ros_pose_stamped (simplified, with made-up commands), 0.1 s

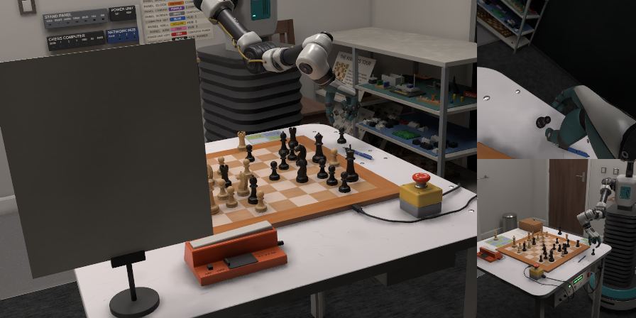R 605 -75 81, -1 0 -100, 18 98 0, 44, tips 15 17 124, 24 76 125, 6 76 125, -10 40 66, -21 39 60. Base. Camera 1957 -1249 591, -81 48 -33, 53 85 -7
pose: {position: {x: 0.6055, y: -0.0750, z: 0.0807}, orientation: {x: -0.091, y: -0.996, z: 0.000, w: 0.003}}
gripper: {position: 0.0440}
thumb: {thumb_x: 0.0146, thumb_y: 0.0173, thumb_z: 0.1241}
index: {index_x: 0.0238, index_y: 0.0764, index_z: 0.1253}
middle: {middle_x: 0.0061, middle_y: 0.0762, middle_z: 0.1248}
ring: {ring_x: -0.0097, ring_y: 0.0403, ring_z: 0.0658}
little: {little_x: -0.0209, little_y: 0.0388, little_z: 0.0599}
base: {forward: 0.0000, left: 0.0000, turn_left: 0.000}

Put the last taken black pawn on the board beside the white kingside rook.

pose: {position: {x: 0.6054, y: -0.0727, z: 0.0711}, orientation: {x: -0.089, y: -0.996, z: 0.001, w: 0.002}}
gripper: {position: 0.0436}
thumb: {thumb_x: 0.0147, thumb_y: 0.0173, thumb_z: 0.1241}
ring: {ring_x: -0.0097, ring_y: 0.0404, ring_z: 0.0658}
little: {little_x: -0.0206, little_y: 0.0387, little_z: 0.0599}
